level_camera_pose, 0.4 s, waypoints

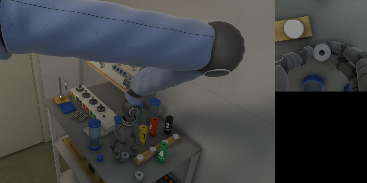R 12 791 773, -1 100 0, -88 -1 -48, 30, tips 0 -27 177, 15 27 178, -15 24 178. Base. Camera 814, 4 51 86, 100 -8 0
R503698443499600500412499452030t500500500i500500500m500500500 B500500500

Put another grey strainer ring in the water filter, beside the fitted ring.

R503694443498600500412498452012t500515495i500489497m500492497
